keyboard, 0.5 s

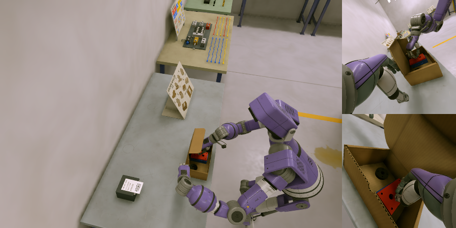R 235 1367 998, -6 100 6, -98 -5 -17, 3, tips 15 41 121, 21 56 123, 4 61 125, -13 63 121. L 112 1275 769, 5 95 31, -1 31 -95, 73, tips 15 -3 124, 21 -90 125, 4 -91 125, -13 -91 121. Base. Camera 2202, 1 71 71, 100 -2 0

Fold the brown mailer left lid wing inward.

R> z13 L> d41 f5 w38 i10 e3 j3
